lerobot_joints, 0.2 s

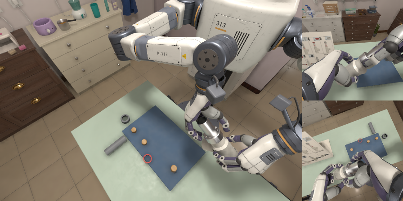R joints 90 13 -71 100 79 -96 154, 500 94 1127, -1 71 -70, 43 -63 -64, 63, tips 15 8 124, 24 86 125, 6 86 125, -10 41 63, -22 40 58. L joints 52 53 -38 121 73 -78 64, 501 148 1076, -16 -53 -83, -99 5 15, 44, tips 11 -17 124, 23 -76 126, 5 -77 126, -10 -42 56, -22 -41 51. Torso joints 718. Base. Camera 720 55 1529, -44 -35 -83, -57 82 -4
{"right_j1.pos": 89.8, "right_j2.pos": 13.4, "right_j3.pos": -71.2, "right_j4.pos": 99.7, "right_j5.pos": 78.9, "right_j6.pos": -96.2, "right_j7.pos": 153.9, "right_grip.pos": 66, "right_thumb_x.pos": 15.2, "right_thumb_y.pos": 7.7, "right_thumb_z.pos": 124.0, "right_index_x.pos": 24.0, "right_index_y.pos": 85.8, "right_index_z.pos": 125.5, "right_middle_x.pos": 6.4, "right_middle_y.pos": 85.8, "right_middle_z.pos": 125.5, "right_ring_x.pos": -9.7, "right_ring_y.pos": 40.6, "right_ring_z.pos": 62.7, "right_little_x.pos": -21.7, "right_little_y.pos": 39.7, "right_little_z.pos": 58.0, "left_j1.pos": 52.1, "left_j2.pos": 53.3, "left_j3.pos": -37.6, "left_j4.pos": 120.8, "left_j5.pos": 73.1, "left_j6.pos": -77.8, "left_j7.pos": 64.4, "left_grip.pos": 46, "left_thumb_x.pos": 11.2, "left_thumb_y.pos": -17.0, "left_thumb_z.pos": 123.9, "left_index_x.pos": 23.3, "left_index_y.pos": -75.8, "left_index_z.pos": 125.5, "left_middle_x.pos": 5.2, "left_middle_y.pos": -77.2, "left_middle_z.pos": 126.1, "left_ring_x.pos": -9.9, "left_ring_y.pos": -42.4, "left_ring_z.pos": 55.9, "left_little_x.pos": -21.7, "left_little_y.pos": -41.4, "left_little_z.pos": 50.7, "t1.pos": 718.2, "forward.pos": 0.0, "left.pos": 0.0, "turn_left.pos": 0.0}

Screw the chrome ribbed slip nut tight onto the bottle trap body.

{"right_j1.pos": 88.7, "right_j2.pos": 19.0, "right_j3.pos": -73.9, "right_j4.pos": 110.4, "right_j5.pos": 65.5, "right_j6.pos": -86.0, "right_j7.pos": 138.1, "right_grip.pos": 65, "right_thumb_x.pos": 15.3, "right_thumb_y.pos": 7.9, "right_thumb_z.pos": 124.0, "right_index_x.pos": 24.1, "right_index_y.pos": 85.6, "right_index_z.pos": 125.5, "right_middle_x.pos": 6.4, "right_middle_y.pos": 85.5, "right_middle_z.pos": 125.5, "right_ring_x.pos": -9.7, "right_ring_y.pos": 40.7, "right_ring_z.pos": 64.0, "right_little_x.pos": -21.5, "right_little_y.pos": 39.3, "right_little_z.pos": 59.2, "left_j1.pos": 52.2, "left_j2.pos": 53.2, "left_j3.pos": -37.6, "left_j4.pos": 120.7, "left_j5.pos": 73.1, "left_j6.pos": -77.8, "left_j7.pos": 64.4, "left_grip.pos": 30, "left_thumb_x.pos": 16.2, "left_thumb_y.pos": -57.0, "left_thumb_z.pos": 109.9, "left_index_x.pos": 22.3, "left_index_y.pos": -55.8, "left_index_z.pos": 120.5, "left_middle_x.pos": 5.0, "left_middle_y.pos": -56.3, "left_middle_z.pos": 119.2, "left_ring_x.pos": -10.0, "left_ring_y.pos": -42.7, "left_ring_z.pos": 55.9, "left_little_x.pos": -21.0, "left_little_y.pos": -40.6, "left_little_z.pos": 51.1, "t1.pos": 718.2, "forward.pos": 0.0, "left.pos": 0.0, "turn_left.pos": 0.0}
